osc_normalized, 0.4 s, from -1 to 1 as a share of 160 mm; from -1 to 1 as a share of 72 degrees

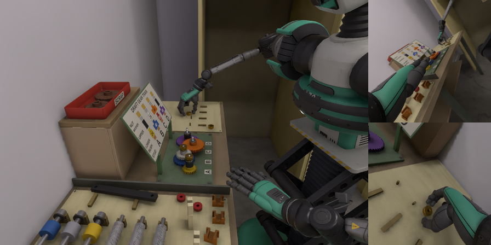R 357 -581 16, 0 0 -100, 100 5 0, 39, tips 15 20 124, 24 74 125, 6 74 125, -10 41 66, -21 40 59. L 318 108 50, 15 -44 -88, -31 83 -47, 30, tips 55 -104 74, 27 -144 97, 4 -153 102, -17 -145 98, -40 -122 85. Base. Camera 578 510 547, -15 -87 -47, -98 19 -3

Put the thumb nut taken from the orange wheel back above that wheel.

[-0.002, 0.002, 0.000, 0.000, 0.000, 0.000, 0.40, 0.008, 0.026, -0.001, 0.000, -0.014, 0.000, 0.000, -0.008, 0.000, 0.000, 0.000, 0.000, 0.000, 0.000, 0.000, 0.000, 0.000, 0.000, 0.000, 0.000, 0.000, 0.38, 0.000, 0.000, 0.000, 0.000, 0.000, 0.000, 0.000, 0.000, 0.000, 0.000, 0.000, 0.000, 0.000, 0.000, 0.000, 0.000, 0.000, 0.000]
